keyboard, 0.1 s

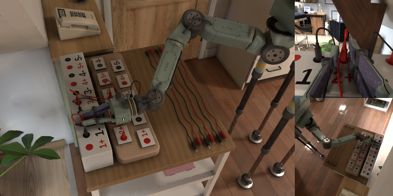R -178 802 607, -95 7 -32, -32 -5 95, 18. Base. Camera 920, 3 75 66, 100 -4 0

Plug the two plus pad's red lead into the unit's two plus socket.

> d11 r5 w2 e1 l1
